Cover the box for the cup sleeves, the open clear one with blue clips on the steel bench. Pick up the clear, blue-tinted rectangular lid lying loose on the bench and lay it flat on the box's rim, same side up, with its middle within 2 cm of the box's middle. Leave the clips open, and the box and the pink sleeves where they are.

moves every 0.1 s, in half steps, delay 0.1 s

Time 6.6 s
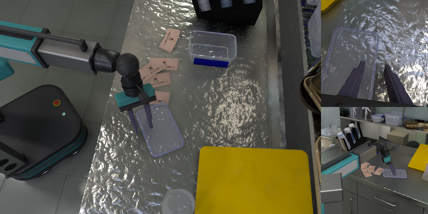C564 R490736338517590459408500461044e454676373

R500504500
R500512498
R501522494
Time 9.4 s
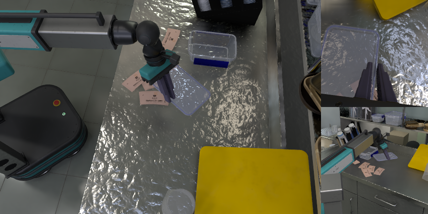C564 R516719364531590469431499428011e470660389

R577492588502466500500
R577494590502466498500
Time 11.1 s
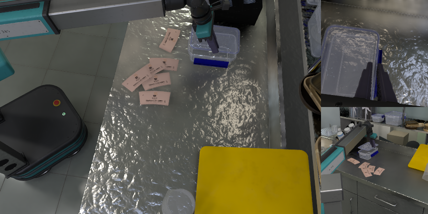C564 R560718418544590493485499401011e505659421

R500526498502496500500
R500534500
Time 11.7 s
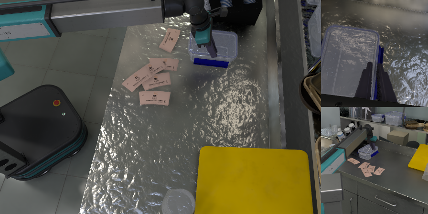C564 R560726418544590494488500401011e504666420

R500504500500500500500
hold
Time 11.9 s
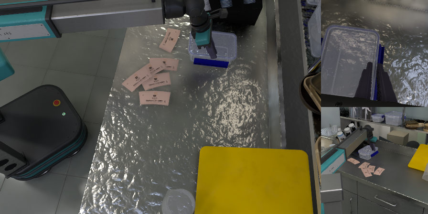C564 R560727418543590494488500401027e505667420

hold
hold
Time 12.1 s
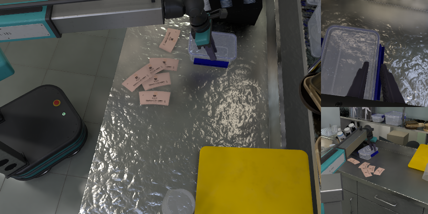C564 R560727418544590494488500401027e505667420

R498490500
R494476501
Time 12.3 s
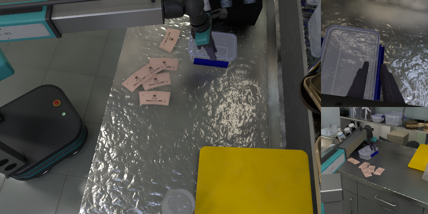C564 R560727418544590494488500401027e505667420

R485456501
R475438501500500500540
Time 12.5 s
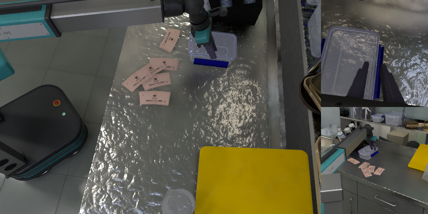C564 R559723418544590494488500401027e503663420

R463424501500500500540
R451422503500500500540
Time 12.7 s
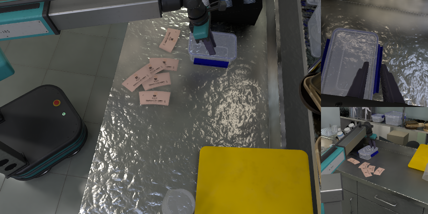C564 R556717418544590494488500401027e502660420

R445434502500500500540
R447452500500500500540
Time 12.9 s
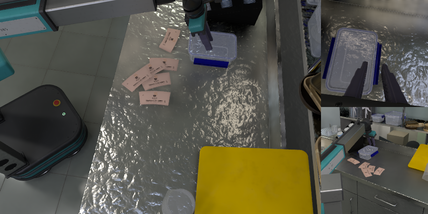C564 R551709418544590494488500401043e497653421

R462470499500500500526
R476484499
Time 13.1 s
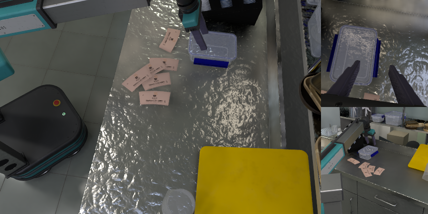C564 R545704418544590494488500401067e491648421

R488492500
hold
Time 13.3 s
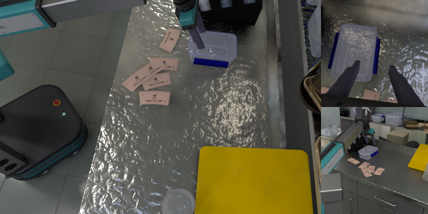C564 R543703418544590494488500401072e488646420

hold
hold
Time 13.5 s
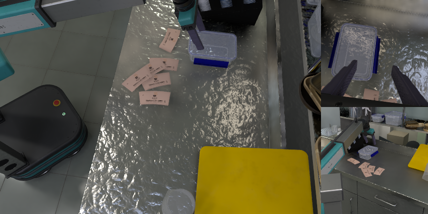C564 R543703418544590494488500401080e488646420

hold
hold
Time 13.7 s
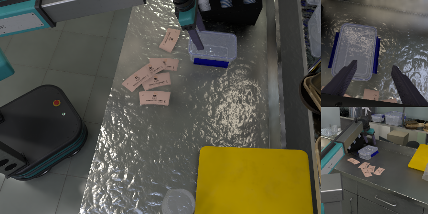C564 R543703418544590494488500401080e488646420

hold
hold
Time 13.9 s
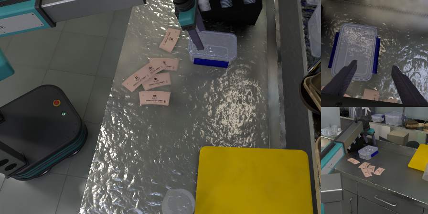C564 R543703418544590494488500401080e488646420

hold
hold
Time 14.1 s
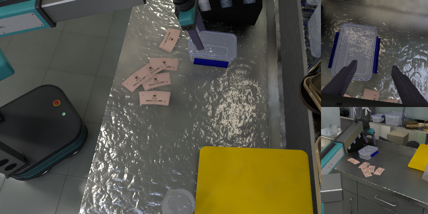C564 R543703418544590494488500401080e488646420

done
